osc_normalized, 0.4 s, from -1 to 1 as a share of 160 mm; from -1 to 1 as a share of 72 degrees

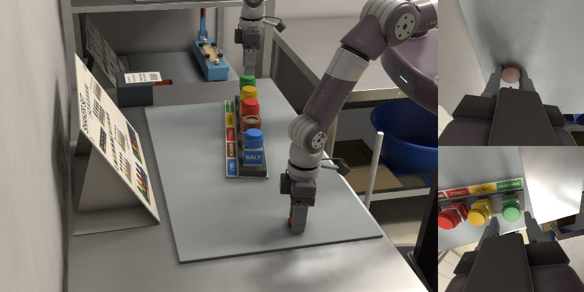R 521 -201 155, 1 1 -100, -4 -100 -1, 56. L 478 385 27, 1 0 -100, -11 -99 0, 41. Base. Camera 751 1356 796, -8 -86 -51, -100 8 2

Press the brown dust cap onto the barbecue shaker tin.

[0.000, 0.000, 0.000, 0.000, 0.000, 0.000, -0.19, 0.003, -0.011, 0.096, 0.004, -0.003, 0.000, 0.34, 0.000, 0.000, 0.000]
